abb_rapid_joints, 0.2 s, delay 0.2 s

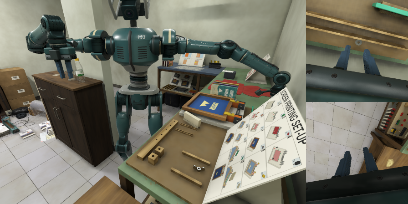R joints 94 63 -75 122 -78 104 -120, 367 -254 293, 1 0 -100, -1 100 0, 29. L joints 66 86 -103 42 118 -59 10, 256 781 58, 6 9 -99, -87 49 -1, 31. Torso joints 479. Base. Camera 967 202 450, -90 -9 -42, -9 100 -1
T_ROB_R: MoveAbsJ [94.5,63.2,-75.2,122.0,-78.5,104.2,-119.8], vmax, fine, tool0;
T_ROB_R: g_MoveTo 29.3;
T_ROB_L: MoveAbsJ [65.8,86.4,-103.1,41.9,117.8,-58.8,10.4], vmax, fine, tool0;
T_ROB_L: g_MoveTo 30.7;
Set_torso [478.6];
Set_base [0.0,0.0,0.0];

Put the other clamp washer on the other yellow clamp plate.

T_ROB_R: MoveAbsJ [94.5,63.1,-75.2,121.9,-78.5,104.3,-119.8], vmax, fine, tool0;
T_ROB_L: MoveAbsJ [62.1,84.0,-104.3,38.8,122.9,-56.5,7.8], vmax, fine, tool0;
Set_base [-0.1,0.0,0.0];
